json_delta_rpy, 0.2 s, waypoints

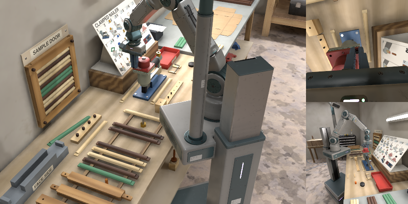R 487 241 191, 0 0 -100, 73 68 0, 7. Base. Camera -1114 654 1179, 77 -24 -59, -31 -95 -1

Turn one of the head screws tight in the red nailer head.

{"arm": {"position": {"x": 0.4, "y": 1.1, "z": -0.1}, "rotation": {"roll": 0.0, "pitch": 0.0, "yaw": -15.0}, "grip": 0.00}}
